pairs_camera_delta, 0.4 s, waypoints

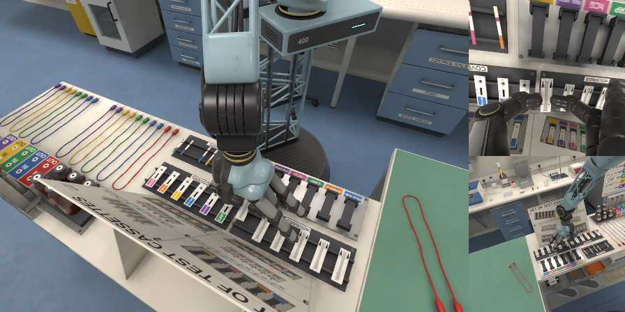R 26 114 591, 9 67 74, 89 27 -36, 12, tips 0 -20 158, 30 116 164, 0 16 160, -30 116 164. Camera 565, -5 -65 -75

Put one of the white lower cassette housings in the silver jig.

position x=+22 y=-63 z=+46 rotation rx=+0.0 ry=+2.4 rz=+2.2 grip=-12 thumb thumb_x=+0 thumb_y=+2 thumb_z=-1 index index_x=+0 index_y=+3 index_z=-3 middle middle_x=+0 middle_y=-3 middle_z=-1 ring ring_x=+0 ring_y=+0 ring_z=+0
